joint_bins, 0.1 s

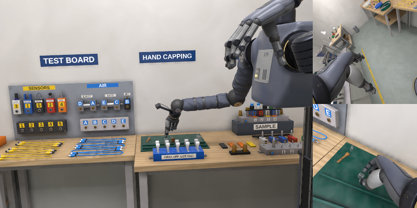R joints -7 46 5 89 8 -75 100, 427 -607 54, 24 -1 -97, -4 -100 0, 12, tips 15 28 124, 16 66 125, 7 44 74, -10 40 66, -21 39 59. L joints 68 122 -30 139 112 -73 29, 291 365 485, 0 0 -100, -100 0 0, 96, tips 15 12 123, 21 -106 124, 4 -106 125, -13 -107 122, -28 -104 102. Torso joints 807. Base. Camera 539 986 505, -4 -99 -17, -100 4 -4

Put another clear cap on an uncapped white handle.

128 128 128 128 128 128 128 31 128 128 128 128 128 128 128 128 128 128 128 128 128 128 128 128 128 128 128 128 128 128 255 128 128 128 128 128 128 128 128 128 128 128 128 128 128 128 128 128 128 128
